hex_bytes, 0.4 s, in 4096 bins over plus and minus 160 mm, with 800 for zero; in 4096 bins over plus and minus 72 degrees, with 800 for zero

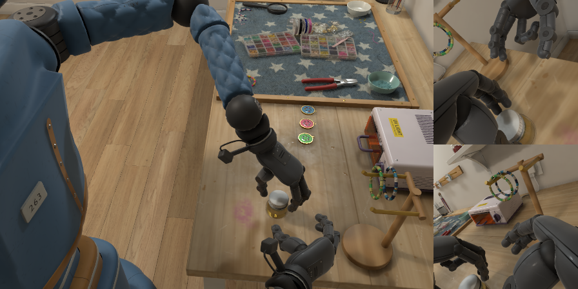R 159 648 411, -14 46 88, 99 0 16, 72, tips 17 3 123, 28 91 125, 6 91 125, -13 40 67. L 134 687 512, -1 100 0, -89 -1 46, 51, tips 17 -13 123, 27 -80 125, 6 -80 125, -13 -40 66. Camera 742, 0 71 70, 100 1 0

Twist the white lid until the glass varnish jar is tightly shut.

6A27F495E85683F7CE41C8008008008008008008008008008008008007EE7EC7FC8058054147B3800800800800800800800800800800800800
